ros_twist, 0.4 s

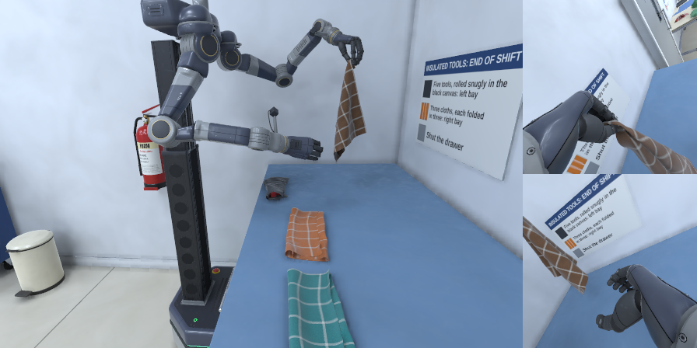R 437 -136 1061, 24 89 -38, 97 -26 1, 60, tips 15 10 124, 21 84 125, 4 84 125, -13 85 122, -27 87 110. L 625 68 1366, 25 -24 -94, -64 68 -35, 0, tips 14 -40 125, 22 -51 126, 4 -48 125, -13 -47 121, -28 -48 109. Base. Camera 389 -1168 1282, -12 95 -30, 99 11 -4

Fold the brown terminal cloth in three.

right_twist: {linear: {x: 0.000, y: 0.000, z: 0.000}, angular: {x: 0.00, y: 0.00, z: 0.00}}
right_gripper: {position: 0.059}
right_thumb: {thumb_x: 0.000, thumb_y: 0.000, thumb_z: 0.000}
right_index: {index_x: 0.000, index_y: 0.000, index_z: 0.000}
right_middle: {middle_x: 0.000, middle_y: 0.000, middle_z: 0.000}
right_ring: {ring_x: 0.000, ring_y: 0.000, ring_z: 0.000}
right_little: {little_x: 0.000, little_y: 0.000, little_z: 0.000}
left_twist: {linear: {x: -0.048, y: 0.000, z: -0.033}, angular: {x: 0.17, y: 0.07, z: -0.56}}
left_gripper: {position: 0.000}
left_thumb: {thumb_x: 0.000, thumb_y: 0.000, thumb_z: 0.000}
left_index: {index_x: 0.000, index_y: 0.000, index_z: 0.000}
left_middle: {middle_x: 0.000, middle_y: 0.000, middle_z: 0.000}
left_ring: {ring_x: 0.000, ring_y: 0.000, ring_z: 0.000}
left_little: {little_x: 0.000, little_y: 0.000, little_z: 0.000}
cmd_vel: {linear: {x: 0.000, y: 0.000}, angular: {z: 0.000}}
